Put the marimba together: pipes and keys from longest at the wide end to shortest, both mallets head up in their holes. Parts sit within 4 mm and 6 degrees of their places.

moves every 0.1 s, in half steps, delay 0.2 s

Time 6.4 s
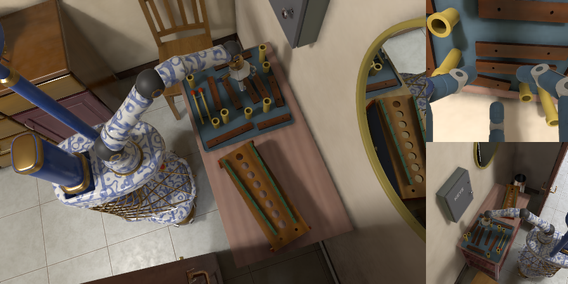C570 R504802429518598506502493600049t500467646i528516646m472516646e426719380

B537546499
B533541499
B528535500
B523528500
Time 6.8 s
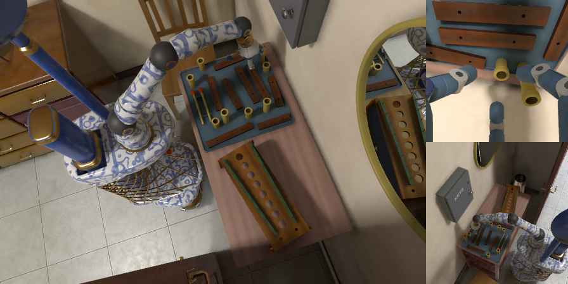C570 R514803454518598506502494600049t500467646i528516646m472516646e436719406

B517521500
B510513500
hold
hold
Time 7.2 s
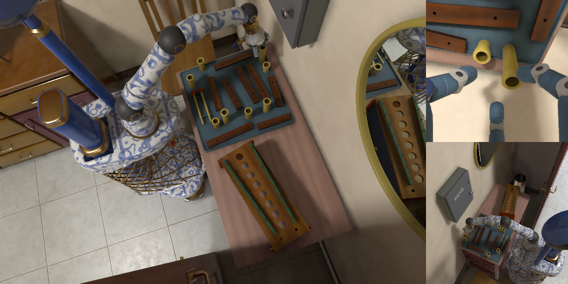C570 R520803468518598506502494600050t500467646i528516646m472516646e442719421

hold
hold
R500502502
R503510510
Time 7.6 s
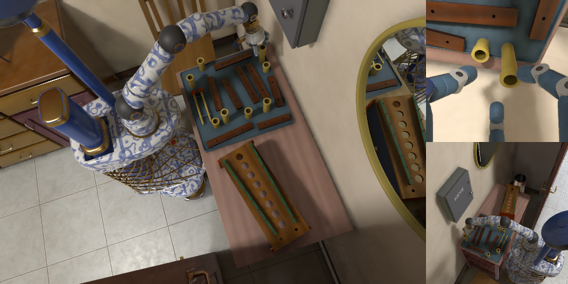C570 R520802468518598506502493600050t500467646i528516646m472516646e443719422

R508520523
R513534539500502498500
R517542545
R515538539
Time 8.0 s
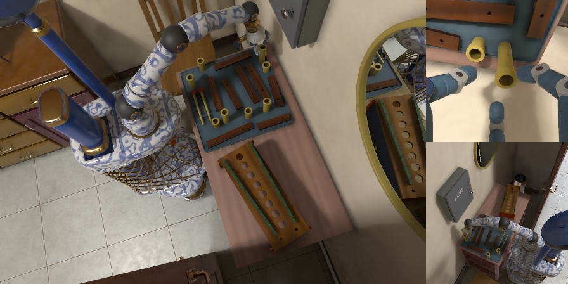C570 R521807473519598506503493600050t500467646i528516646m472516646e445724426

R510526529502500498500
R505510514
hold
hold
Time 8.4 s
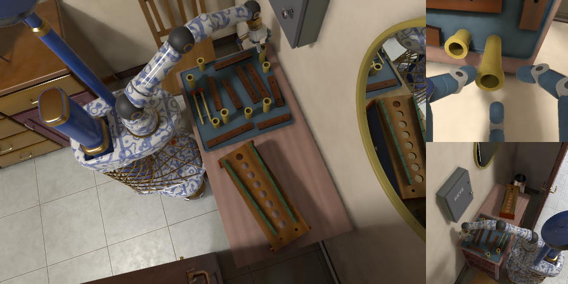C570 R524812479519598506503493600050t500467646i528516646m472516646e447731430

R500500498
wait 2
R508496495500500498500
R517494489498500496500
R515502491
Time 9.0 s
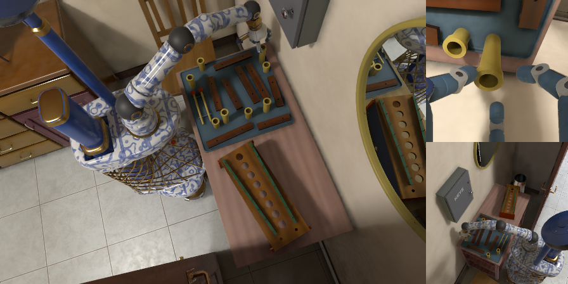C570 R524812479520598507503493600050t500467646i528516646m472516646e447731430

R506516496
R500522500
R498524500t500502500i498499500m502499500
R500518500t500504500i496498500m504498500
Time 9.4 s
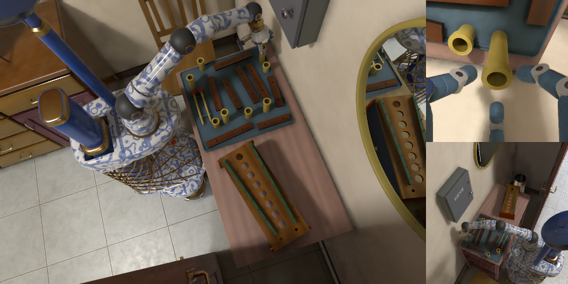C570 R526814478521598506503493600050t500467646i528516646m472516646e448732430

R500512500
Rt500504500i496498500m504498500
Rt500504500i497498500
R500500500t500502500i497498499m503498499
